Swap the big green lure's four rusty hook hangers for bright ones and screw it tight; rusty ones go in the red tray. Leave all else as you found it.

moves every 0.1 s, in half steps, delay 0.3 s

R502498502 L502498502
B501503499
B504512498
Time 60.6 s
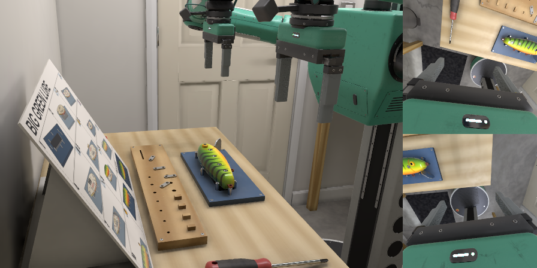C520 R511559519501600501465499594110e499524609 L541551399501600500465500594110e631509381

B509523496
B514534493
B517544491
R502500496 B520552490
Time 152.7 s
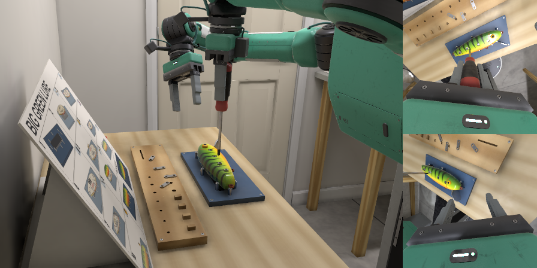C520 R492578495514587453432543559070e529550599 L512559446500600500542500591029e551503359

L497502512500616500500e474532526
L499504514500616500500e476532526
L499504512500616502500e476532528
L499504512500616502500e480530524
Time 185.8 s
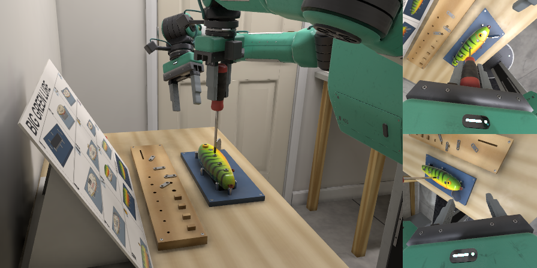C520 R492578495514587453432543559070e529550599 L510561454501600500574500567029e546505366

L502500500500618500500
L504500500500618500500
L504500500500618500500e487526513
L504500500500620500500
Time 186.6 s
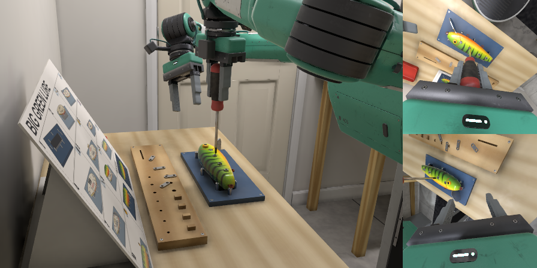C520 R492578495514587453432543559070e529550599 L510561454501600500559499420029e543517366

L504500500500568500500
L504500498500524500500
hold
hold
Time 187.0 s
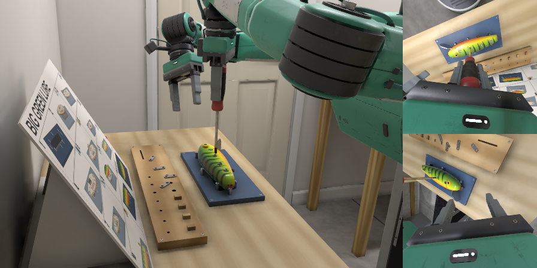C520 R492578495514587453432543559070e529550599 L510561454501600500466500406029e541522367

L502502500500500500500
L502508500
L502510500
L502508500500494500500
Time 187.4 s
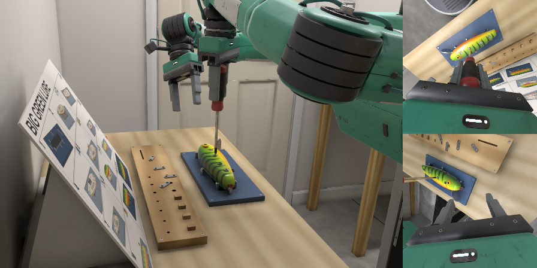C520 R492578495514587453432543559070e529550599 L510561454501600500457500410029e541523367

L504506498500454500500e497492510
L504506496500410500500
L504506496500390500500
L504504496500386498500e499484510
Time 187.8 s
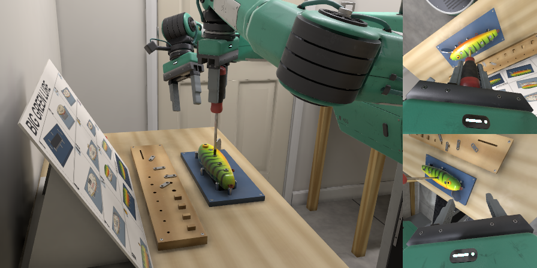C520 R492578495514587453432543559070e529550599 L510562454501600500462500408029e541524367

L504504498500386498500
L504504498500386500500
L504504498498386500500e499482512
L504504498500386498500
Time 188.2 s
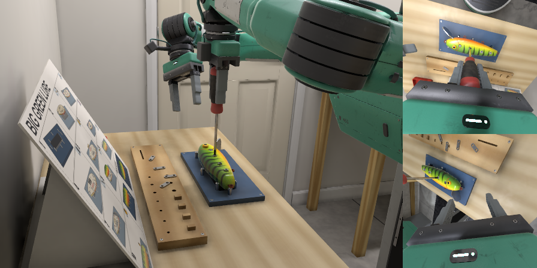C520 R492578495514587453432543559070e529550599 L510563454500600500540500408029e542519366

L504504498500386500500
L504504498500386500500e499480514
L504504498500386500500
L504504498500386500500e499478516
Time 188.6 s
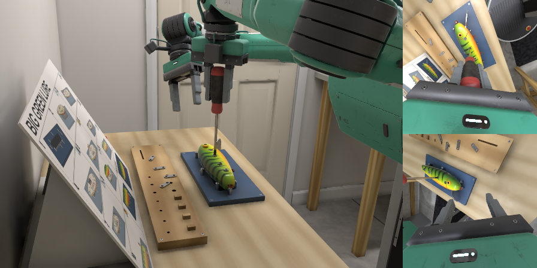C520 R492578495514587453432543559070e529550599 L510562454500600500595500470029e543515366

L504504498500386500500
L504504498500386500500e499478518
L504504498498386500500
L504504498498386500500e502472522
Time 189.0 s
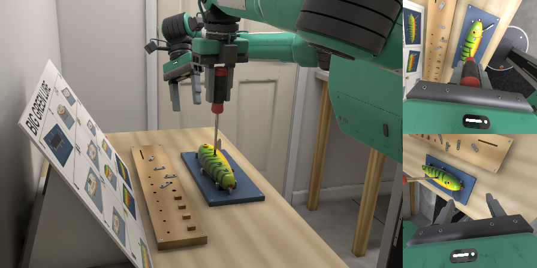C520 R492578495514587453432543559070e529550599 L510562454500600500586500552029e545509366

L502504498500386500500
L502504498500386500500e502472522
L502504498498386500500
L504504498498386500500e502470526
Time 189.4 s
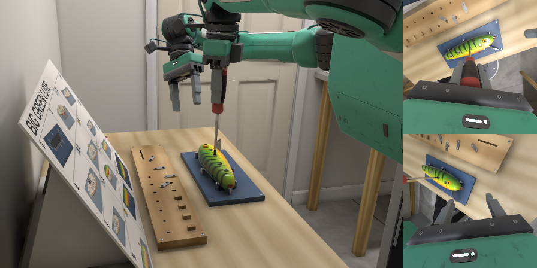C520 R492578495514587453432543559070e529550599 L511562454501600500518500598029e547503367

L504504498498386500500
L504502498498392500500e504470528
L504492498498432500500
L504482498498484500500
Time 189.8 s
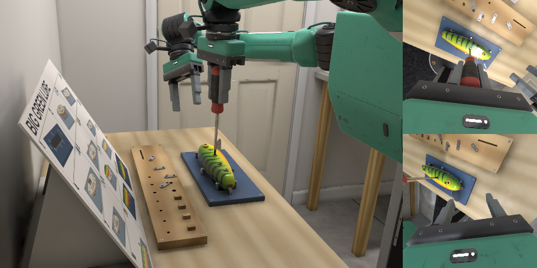C520 R492578495514587453432543559070e529550599 L511562454501600500438500579029e550496368

L504482498500544500500
L504490500500590500500e478532506
L502496502500612500500e474540506
L502496504500616500500
